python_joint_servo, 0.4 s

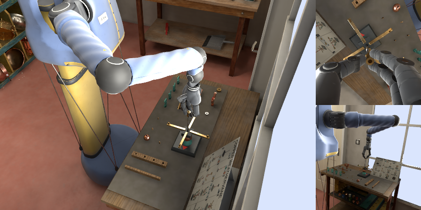R joints 102 45 -115 113 -71 5 19, 681 -253 288, -6 4 -100, -73 68 6, 5, tips 0 -16 176, 15 12 178, -15 11 178. Torso joints 906. Base. Camera 887 -1278 1413, -24 65 -72, 95 32 -3
arm.servo_j([1.783, 0.786, -2.013, 1.965, -1.237, 0.087, 0.327])
arm.gripper.move(0.005)
arm.move_thumb(0.000, -0.016, 0.176)
arm.move_index(0.015, 0.012, 0.178)
arm.move_middle(-0.015, 0.011, 0.178)
torso.move(0.906)
base.move(0.000, 0.000, 0.000)

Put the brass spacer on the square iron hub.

arm.servo_j([1.778, 0.780, -2.033, 1.957, -1.217, 0.079, 0.324])
arm.gripper.move(0.000)
arm.move_thumb(0.000, -0.011, 0.174)
arm.move_index(0.015, 0.008, 0.176)
arm.move_middle(-0.015, 0.008, 0.177)
